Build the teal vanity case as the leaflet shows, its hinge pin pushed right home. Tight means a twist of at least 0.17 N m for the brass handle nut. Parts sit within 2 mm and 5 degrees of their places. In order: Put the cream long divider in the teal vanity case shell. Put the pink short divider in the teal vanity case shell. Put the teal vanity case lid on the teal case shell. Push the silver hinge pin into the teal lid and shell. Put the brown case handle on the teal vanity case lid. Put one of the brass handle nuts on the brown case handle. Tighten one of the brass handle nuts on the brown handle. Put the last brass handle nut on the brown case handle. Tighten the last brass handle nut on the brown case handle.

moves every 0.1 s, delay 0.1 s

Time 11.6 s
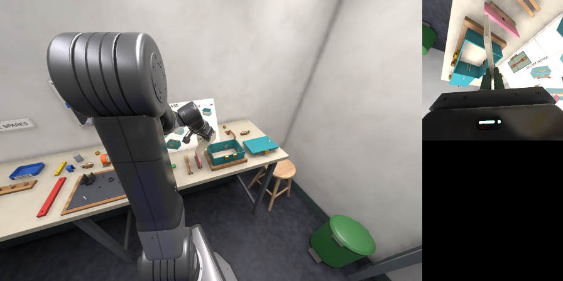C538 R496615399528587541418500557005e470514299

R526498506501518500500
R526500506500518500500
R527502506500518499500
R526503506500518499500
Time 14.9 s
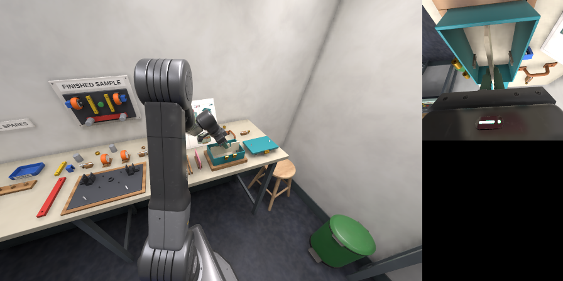C537 R522631407548586516468500595005e475521331

R500514499
R499508499500500500500
R499506498
hold
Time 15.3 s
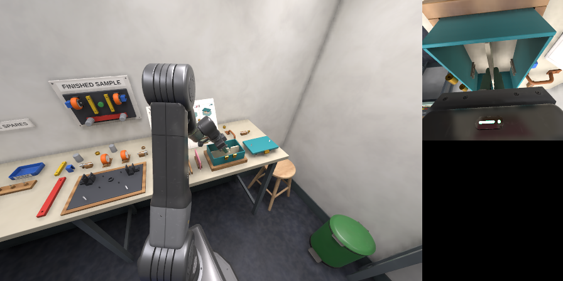C537 R522638407548586516469500595005e476523336

hold
R500501499
R500502499
hold
hold
R500503499500500500531
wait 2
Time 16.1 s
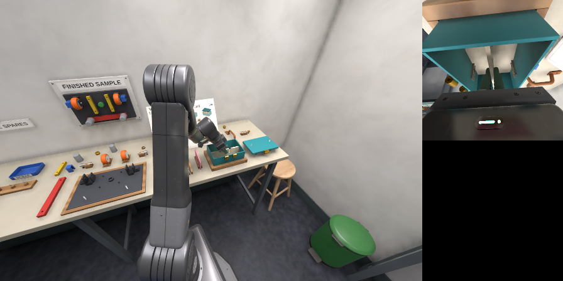C537 R522639407548586516468500595005e476523336

hold
hold
hold
R499498499
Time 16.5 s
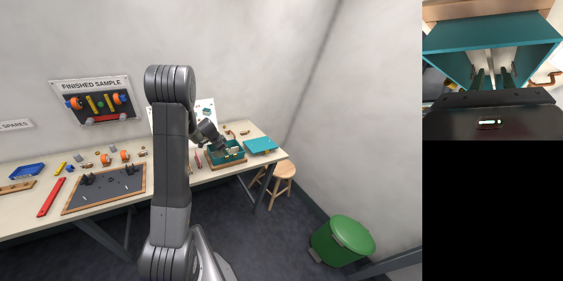C537 R522640407548586516469500595036e476524337

hold
hold
hold
hold
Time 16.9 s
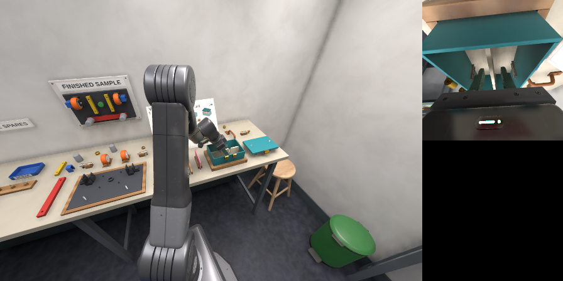C537 R522640407548586516468500595036e476524337

hold
R497491498
R495482497
R493474496499499500500
